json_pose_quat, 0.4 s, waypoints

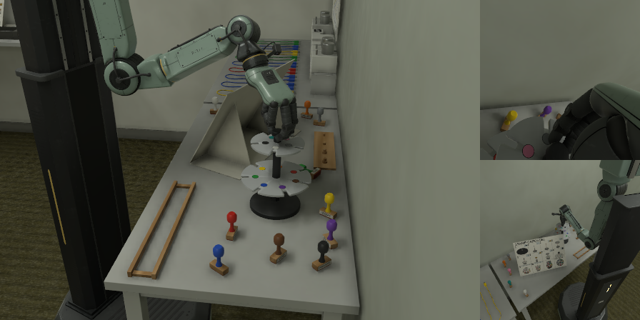R 523 100 226, 0 1 -100, 90 -43 0, 24, tips 19 35 148, 31 77 150, 8 77 149, -13 51 68. Base. Camera 1007 -879 728, -46 75 -47, 86 52 0
{"arm": {"position": [0.523, 0.100, 0.226], "rotation": [0.001, -0.846, -0.533, -0.003], "gripper": 0.024, "thumb": [0.019, 0.035, 0.148], "index": [0.031, 0.077, 0.150], "middle": [0.008, 0.077, 0.149], "ring": [-0.013, 0.051, 0.068]}, "base": [0.000, 0.000, 0.000]}

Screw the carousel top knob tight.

{"arm": {"position": [0.525, 0.103, 0.226], "rotation": [0.001, -0.969, -0.246, 0.000], "gripper": 0.009, "thumb": [0.022, 0.044, 0.146], "index": [0.030, 0.073, 0.149], "middle": [0.007, 0.073, 0.148]}}
